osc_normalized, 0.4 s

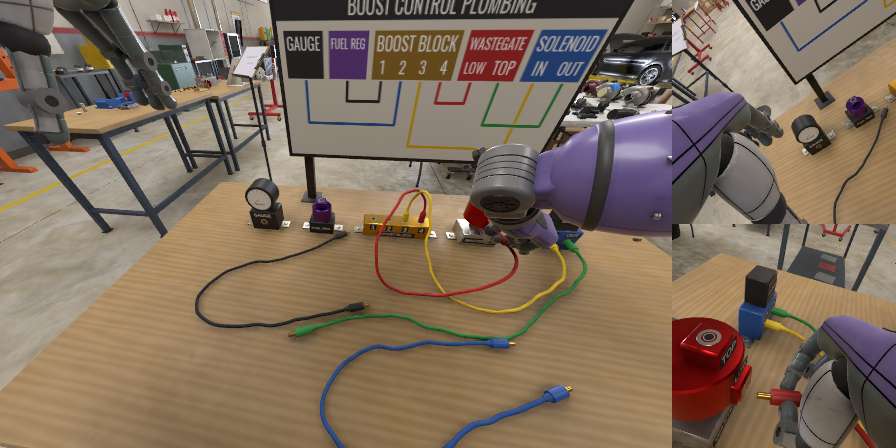R 559 -290 914, 37 -2 -93, -5 -100 0, 2, tips 13 34 106, 19 56 108, 7 46 62, -10 43 55. L 405 233 1180, 0 0 -100, -100 0 0, 96, tips 15 12 123, 21 -106 124, 4 -106 125, -13 -107 122. Base. Camera 197 8 1228, 77 8 -63, 10 -100 0

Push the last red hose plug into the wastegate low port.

[0.029, -0.006, 0.008, 0.003, -0.015, -0.149, 1.00, 0.000, 0.000, 0.000, 0.000, 0.000, 0.000, 0.000, 0.000, 0.000, 0.000, 0.000, 0.000, 0.000, 0.000, 0.000, 0.000, 0.000, 0.000, -1.00, 0.000, 0.000, 0.000, 0.000, 0.000, 0.000, 0.000, 0.000, 0.000, 0.000, 0.000, 0.000, 0.000, 0.000, 0.000]
